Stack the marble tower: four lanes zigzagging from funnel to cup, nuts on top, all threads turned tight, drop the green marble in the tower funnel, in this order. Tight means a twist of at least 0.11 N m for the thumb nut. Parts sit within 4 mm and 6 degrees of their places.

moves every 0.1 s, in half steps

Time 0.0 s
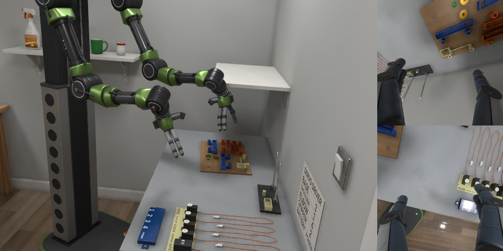C519 R491637567537593499525490404126t500425646i512574647m488574647e398586591 L552631633524596484551502586126t500575645i512426647m488426647e459579677

R499498502 L497498501
Lt500502499i500498499m500498499
Lt500510495i500490495m500490495
R497498501 Lt500520488i500480489m500480489
Lt500524483i500475484m500475484
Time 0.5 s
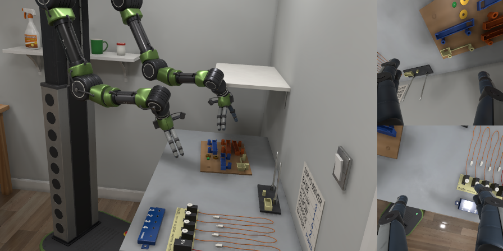C519 R491637567537593499525490404126t500425646i512574647m488574647e398585591 L552631633524596484551502586126t500588639i512413640m488413640e459579677

Lt500519486i500480486m500480486
Lt500511491
hold
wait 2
L499498504
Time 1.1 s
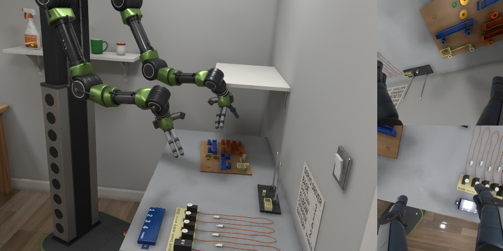C519 R491637567537593499525490404126t500425646i512574647m488574647e398586591 L552631633524596484551502586126t500603627i512398629m488398629e459579677

L499498509 B501500499
L498498513500498500500 B501500497
L498500518 B502499495
L497500522500496500500 B502499494
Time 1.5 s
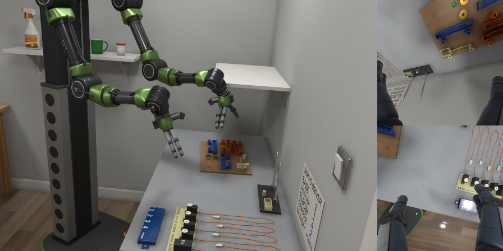C519 R491637566536593499524490403126t500425646i512574647m488574647e398585590 L552631633524596484551502586126t500603627i512398629m488398629e459580677

L496498527 B503499493
L497498532500496500500 B503498491
L497498539500496500500 B504498490
L497498544500494500500 B504498488
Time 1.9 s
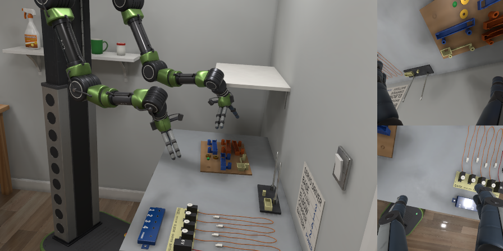C519 R489637561536593498521490403126t500425646i512574647m488574647e397585588 L552631632524596484551502586126t500603627i512398629m488398629e459581676

L498498549500494500500 B505498487
L497498554500492500500 B505498486
L495500557500492500500 B506498485
L496498563500492500500 B506497484
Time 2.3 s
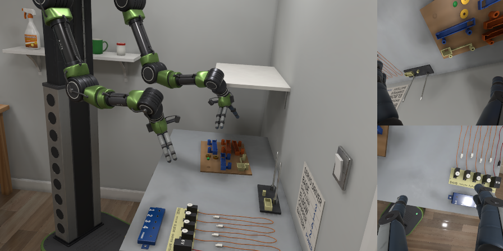C519 R486637555536593496517490402126t500425646i512574647m488574647e395585586 L553631632524596483551502586126t500603627i512398629m488398629e458583675

L496498567501492498500 B507497483
L496498570501490498500 B507497481
L495500574500490500500 B507497480
L496500577500490500500 B507497480
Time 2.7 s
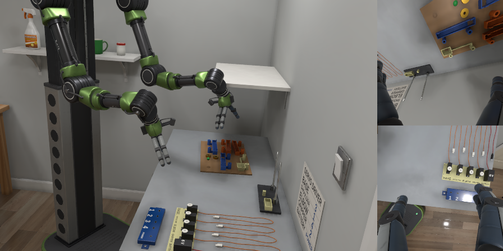C519 R482637547536593495512490401126t500425646i512574647m488574647e393585582 L553631632524596484551502586126t500603627i512398629m488398629e458586673

L495498582500490500500 B508497479
L494498583500490500500 B508496478
L495498586500488500500 B509496478
L495498589501488498500 B509496477
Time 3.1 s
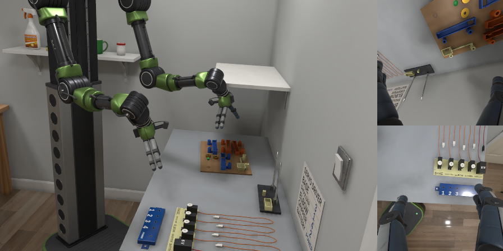C519 R476637536536593492505490401126t500425646i512574647m488574647e389585578 L553631632524596483552502586126t500603627i512398629m488398629e457588671

L494498590501488498500 B509496476
L495500593502488501500 B509496476
L495498593500488500500 B509496476
L495498593500488500500 B509496476
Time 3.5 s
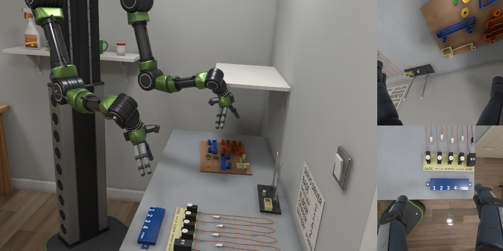C519 R468637525535593489498490401126t500425646i512574647m488574647e386585573 L553631631524596483552502586126t500603627i512398629m488398629e455590667

L495498593501488498500 B509496476
L494500595503488499500 B509496475
L494500595502488501500 B509496475
L495498593500488500500 B509496476
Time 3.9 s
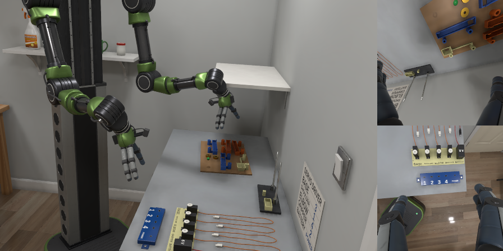C519 R460637515534593487490490401126t500425646i512574647m488574647e381585569 L553631631524596483552502585126t500603627i512398629m488398629e453592663

L495498593500488500500 B509496476
L496498591501486498500 B509496476
L494500590501488498500 B509496477
L495498589501488498500 B509496477
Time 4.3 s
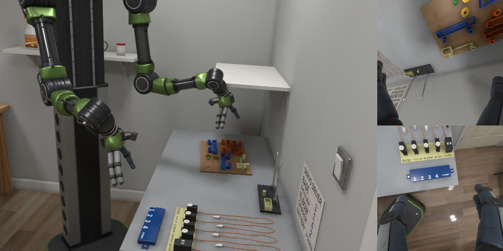C519 R452637506533593484483490402126t500425646i512574647m488574647e377585566 L553631631524596483552502586126t500603627i512398629m488398629e451592658

L494498588500488500500 B508496478
L496498584502488501500 B508497478
L495498582502490501500 B508497479
L495498579500490500500 B508497480
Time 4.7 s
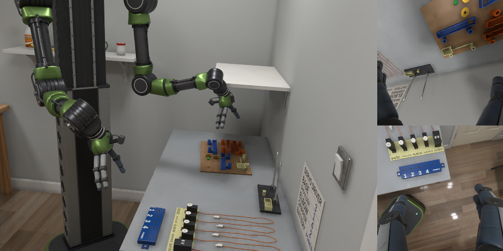C519 R443637498532593482476490403126t500425646i512574647m488574647e372585563 L553631631524596483552502586126t500603627i512398629m488398629e450593652

L495500574500490500500 B507497481
L495500572501490498500 B506497482
L496498567501492498500 B506497483
L495498564501492498500 B506497484
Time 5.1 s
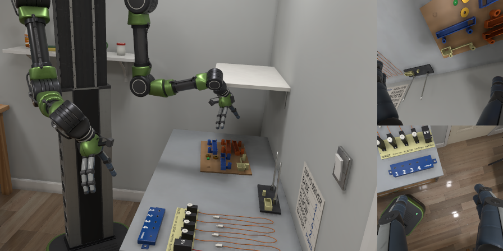C519 R436637492531593480471490405126t500425646i512574647m488574647e369585561 L553631632524596483551502586126t500603627i512398629m488398629e448593647

L497498558500492500500 B506497485
L497498554500492500500 B505498486
L498498549500494500500 B505498488
L497500547500494500500 B504498489
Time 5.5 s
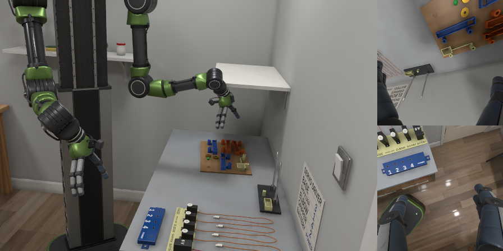C519 R430637488530593479467490406126t500425646i512574647m488574647e366585559 L553631632524596483551502586126t500603627i512398629m488398629e447593642

L496500541502494501500 B504499490
L496498534 B503499492
L497498529501496498500 B503499493
L499498523 B502499495
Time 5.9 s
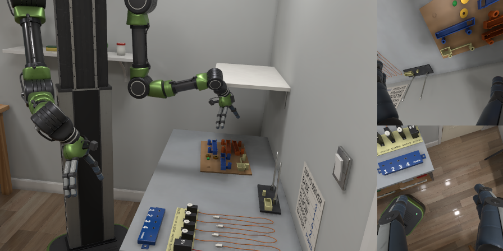C519 R426637485529593478465490407126t500425646i512574647m488574647e364585558 L553631632524596484551502586126t500603627i512398629m488398629e447593639

L498498518 B501499496
L498498513500498500500
B501500499
hold
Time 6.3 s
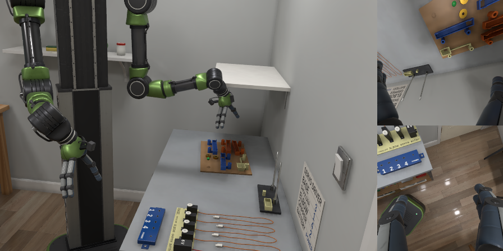C519 R425637484529593478464490407126t500425646i512574647m488574647e363585558 L553631633524596484551502586126t500603627i512398629m488398629e446593638

hold
hold
hold
hold
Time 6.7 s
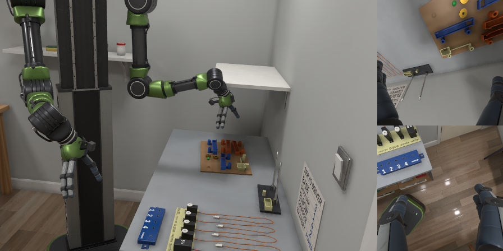C519 R425637484529593478464489407126t500425646i512574647m488574647e363585557 L553631633524596484551502586126t500603627i512398629m488398629e446593638

hold
R497502501
R499508502e501508498 L499498502e503508499
R499514502e501516498 Le506518499
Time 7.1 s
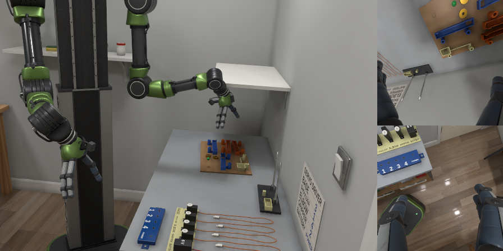C519 R425637484529593478464489407126t500425646i512574647m488574647e363586557 L553631633524596484551502586126t500603627i512398629m488398629e446593638

R499522502e501526498 L499496502e507526500
R497528501e501532498 Le508532498
R497536501e501536498 Le511538498
R497542501e501542498 Le513542499
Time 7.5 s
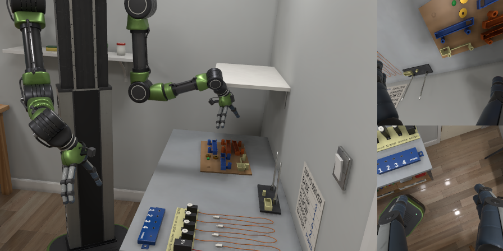C519 R425642484529593478464489407126t500425646i512574647m488574647e363591557 L553631633524596484551502586126t500603627i512398629m488398629e448598638

R499544502e501546498 Le516546498
R499548502e501548498 Le518548498
R499548502e501550498 Le519550496
R499550502e501550498 Le521550497
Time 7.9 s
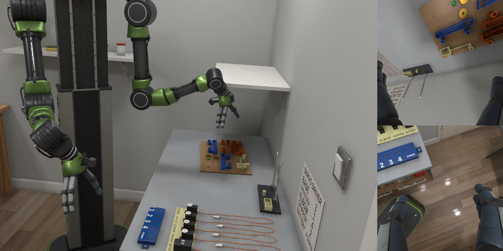C519 R425651484529593478464490407126t500425646i512574647m488574647e363599557 L553631633525596484551502586126t500603627i512398629m488398629e450607638

R497548501e501550498 Le521550497
R497544501e501548498 L497498501e522548496
R497540501e501544498 Le521542497
R499536502e501538498 L497500501e519536496
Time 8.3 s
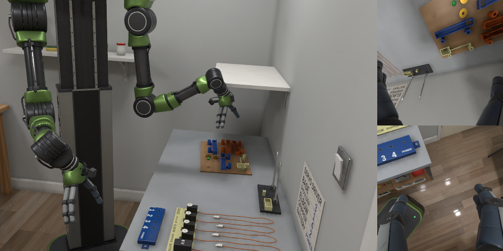C519 R425659484529593478464489407126t500425646i512574647m488574647e363608557 L553631633525596484551502586126t500603627i512398629m488398629e454615637

R499530502e501530498 Le517530497
R499524502e501524498 L499500502e514524497
R497516501e501516498 Le511516498
hold
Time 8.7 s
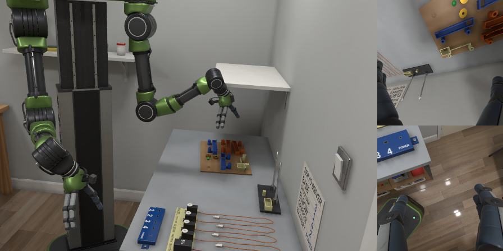C519 R425664484529593478464490407126t500425646i512574647m488574647e363613557 L553631633524596484551502586126t500603627i512398629m488398629e456620637

hold
hold
R498500503 L498514511503496502500t500496502i500504502m500504502
L499528519508492506500t500487509i500513508m500513508
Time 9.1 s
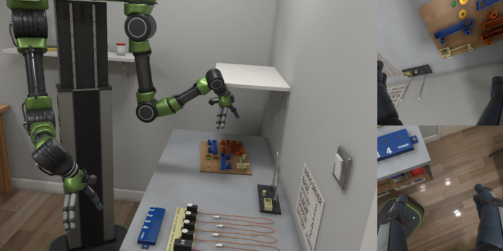C519 R425665484529593478464489407126t500425646i512574647m488574647e363613557 L553632634524596485549501587126t500600629i512400630m488400630e456620637

L498538521517488511500i500513508m500513508
L498542518525484517500t500498501i500501501m500501501
L492548519530480520500t500491505i500507503m500507503
L489554527531478521500t500497502i500503502m500503502
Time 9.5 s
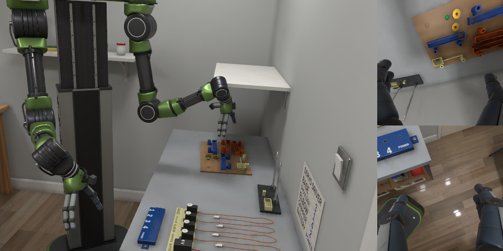C519 R425665484529593478464489407126t500425646i512574647m488574647e363613558 L553640638514599501541493591126t500590635i512410636m488410636e459620636

L486568546529478522500t500488507i500511506m500511506
L487580566524478521500t500482508i500515507m500515507
L490586583518476520500t500501500i500501501m500501501
L495584593512476518500t500501500i500501501m500501501
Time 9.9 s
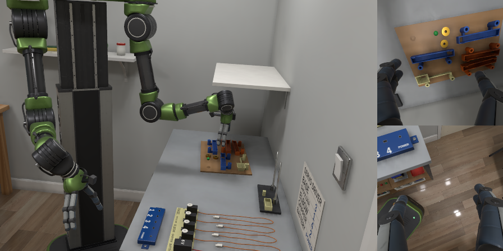C519 R425665484529593478464490407126t500425646i512574647m488574647e363613558 L551655650500599516529484594126t500581641i512419641m488419641e461620636

L502578600506478519500t500509497i500494498m500494498
L505572607502478518500t500505497i500496498m500496498
L510560613499476519500t500504498
L515550617495472518500
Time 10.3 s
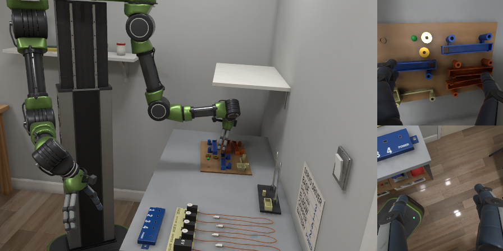C519 R425665484529593478464490407126t500425646i512574647m488574647e363613558 L551666666487598517519486597126t500587638i512414639m488414639e469618639

L524530621492470519500
L530512620487468520500
L535490608485470519500
L534480589483474515500
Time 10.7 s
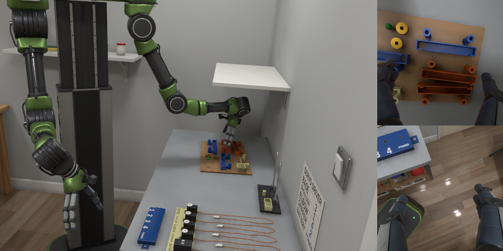C519 R425665484529593478464489407126t500425646i512574647m488574647e363613558 L557670688472596504499496600126t500588638i512413639m488413639e487611647

L523496555489482509500
L508522524
L498530506
L497520501
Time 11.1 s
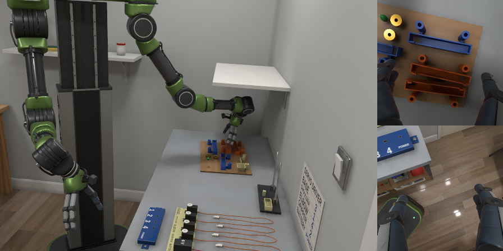C519 R425665484529593478464489407126t500425646i512574647m488574647e363613557 L559673693468595498493499600126t500588638i512413639m488413639e496605653

hold
L499502502
hold
L497500501
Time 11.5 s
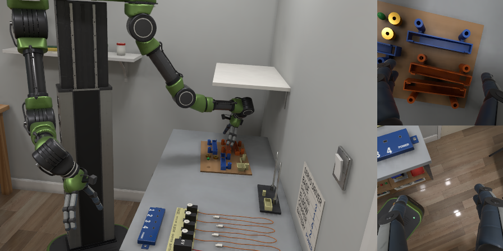C519 R425665484529593478464489407126t500425646i512574647m488574647e363613557 L560673693469595499493499600126t500588638i512413639m488413639e496605653

hold
hold
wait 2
L494496501
hold
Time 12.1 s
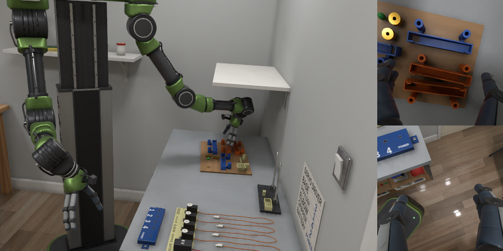C519 R425665484529593478464489407126t500425646i512574647m488574647e363613557 L559673693469595499493499600126t500588638i512413639m488413639e496605653

hold
hold
hold
L497512501
L497528501
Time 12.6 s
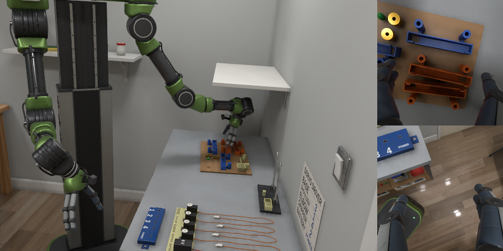C519 R425665484529593478464489407126t500425646i512574647m488574647e363613557 L559674693469595499493499600126t500588638i512413639m488413639e496605653

L498544499
L500548500
L498542499
L497532501
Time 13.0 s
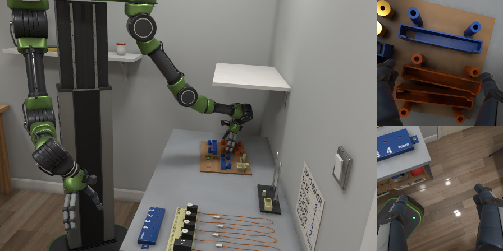C519 R425665484529593478464489407126t500425646i512574647m488574647e363613557 L559682693468595499493499600126t500588638i512413639m488413639e498604653

L497518501
hold
hold
hold
Lt500495504i500504503m500504503
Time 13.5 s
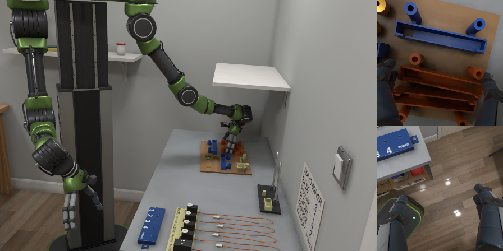C519 R425665484529593478464489407126t500425646i512574647m488574647e363613557 L559684693469595499493499600126t500588638i512413639m488413639e499603654

Lt500487508i500512507m500512507
Lt500486507i500512507m500512507
Lt500492505i500512506m500499500
Lt500494503i500499500m500504502
Lt500486505i500505501m500511504
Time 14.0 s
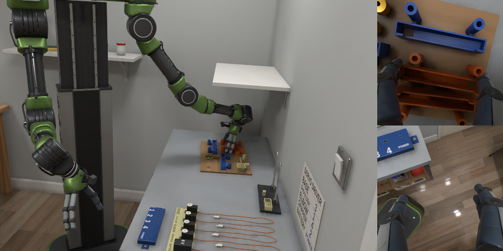C519 R425665484529593478464489407126t500425646i512574647m488574647e363613557 L559684693469595499493499600126t500580643i512421644m488417642e499603654

Lt500476507i500512504m500519507
Lt500475507i500516505m500520507
L497498501i500516506m500521508
L497482501i500517506
L498462499497498498500m500521508
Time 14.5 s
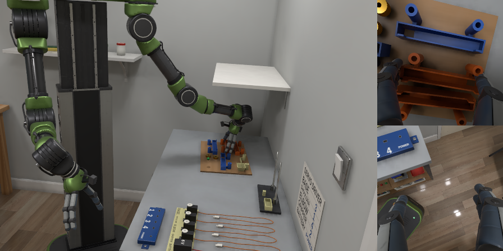C519 R425665484529593478464489407126t500425646i512574647m488574647e363613557 L559683693469595499493499600126t500576644i512423644m488419642e499603653

L501438491486484495500i500516505
L503428478472466491500
L512434455452444482500
L518444430439428473500
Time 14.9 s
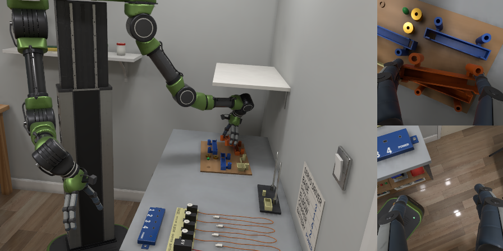C519 R425665484529593478464489407126t500425646i512574647m488574647e363613557 L561672687480595475471519594126t500577644i512423644m488419643e497604655

L525452410434420462500
L525454399437416455500
L527452393446414448500
L525450389452414446500
